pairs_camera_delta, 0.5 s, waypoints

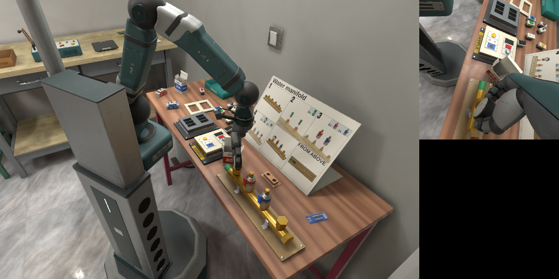R 95 66 869, 0 100 3, 1 -3 100, 43, tips 15 17 124, 21 75 125, 4 76 126. Base. Camera 721, -1 -78 -62

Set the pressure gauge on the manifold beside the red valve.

position x=+6 y=+1 z=+0 rotation rx=+0.2 ry=+41.4 rz=+33.3 grip=-15 thumb thumb_x=+1 thumb_y=+13 thumb_z=-2 index index_x=+0 index_y=-8 index_z=-1 middle middle_x=+0 middle_y=-5 middle_z=-1 | base forward=+0 left=+0 turn_left=+0.0
